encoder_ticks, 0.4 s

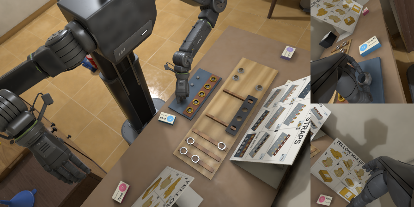R joints -67 67 95 135 89 -80 22, 329 -411 1195, 0 0 -100, 100 0 0, 81, tips 13 -10 103, 18 89 104, 3 90 105, -11 90 102, -24 88 86. L joints 28 51 -93 125 4 -45 42, 254 67 813, -2 0 -100, -57 82 1, 18, tips 14 -17 92, 14 -58 92, 6 -38 52, -8 -36 47, -18 -35 43. Torso joints 819. Base. Camera 653 -321 1690, -46 28 -84, 72 67 -17
1281,2805,3133,3584,3055,1133,2298,81,13,-10,103,18,89,104,3,90,105,-11,90,102,-24,88,86,2371,2623,994,3474,2091,1537,2528,18,14,-17,92,14,-58,92,6,-38,52,-8,-36,47,-18,-35,43,819,0,0,2048

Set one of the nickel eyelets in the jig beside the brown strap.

1281,2805,3133,3584,3055,1133,2298,81,13,-10,103,18,89,104,3,90,105,-11,90,102,-24,88,86,2369,2608,989,3424,2102,1577,2528,3,14,-22,90,15,-51,90,6,-38,52,-8,-36,47,-18,-35,43,819,0,0,2048
